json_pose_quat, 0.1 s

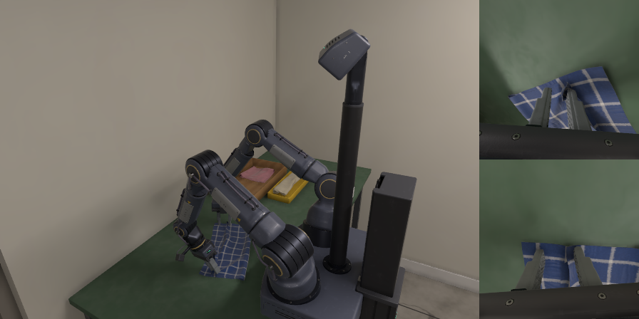R 554 -210 17, 3 1 -100, -88 -48 -4, 38. L 409 78 23, -40 -18 -90, 89 -31 -33, 19. Base. Camera -215 876 922, 48 -78 -40, -86 -51 -4
{"right": {"position": [0.554, -0.210, 0.017], "rotation": [0.014, -0.859, 0.511, -0.012], "gripper": 0.038}, "left": {"position": [0.409, 0.078, 0.023], "rotation": [0.050, -0.779, -0.586, 0.218], "gripper": 0.019}, "base": [0.000, 0.000, 0.000]}

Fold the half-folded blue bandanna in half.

{"right": {"position": [0.564, -0.205, 0.034], "rotation": [0.013, -0.862, 0.507, -0.011]}, "left": {"position": [0.416, 0.085, 0.035], "rotation": [0.048, -0.785, -0.578, 0.217]}}
